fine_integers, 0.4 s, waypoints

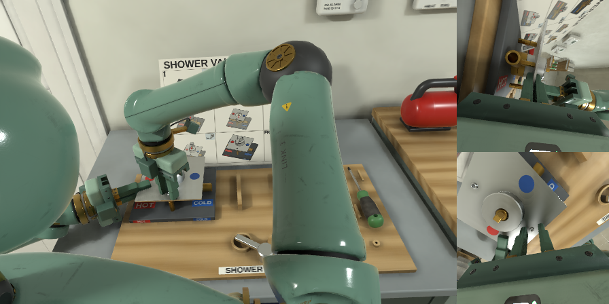R 498 -27 91, 0 -1 -100, -59 -81 0, 22. L 529 33 76, 42 -91 0, 0 0 100, 4. Base. Camera -15 -179 599, 78 2 -62, -1 -100 -5
49750,-2694,9077,29841,-9682,97,2233,52864,3327,7598,15436,3440,3414,358,0,0,0

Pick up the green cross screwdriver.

49449,-3936,11842,30218,-8575,-121,2233,52834,3260,7681,15466,3457,3389,3,6,8,1
